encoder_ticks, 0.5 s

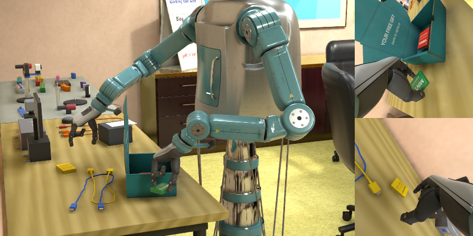R joints 48 38 -70 92 16 -64 54, 532 -226 871, 5 -20 -98, 100 9 3, 45, tips 15 6 124, 15 88 125, 6 43 74. L joints -10 31 -7 116 40 -56 -46, 371 254 845, 24 17 -96, -56 83 0, 27, tips 15 -17 124, 15 -73 125, 6 -45 65. Torso joints 397. Base. Camera 802 1771 1416, -30 -93 -23, -95 31 -2
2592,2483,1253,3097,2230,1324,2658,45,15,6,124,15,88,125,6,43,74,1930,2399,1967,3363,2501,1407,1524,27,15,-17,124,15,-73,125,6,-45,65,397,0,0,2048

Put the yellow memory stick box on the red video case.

2659,2257,1189,2790,2165,1359,2551,45,15,5,124,15,88,125,6,43,74,1929,2399,1967,3364,2500,1407,1524,12,15,-24,124,15,-67,125,6,-45,65,397,0,0,2048
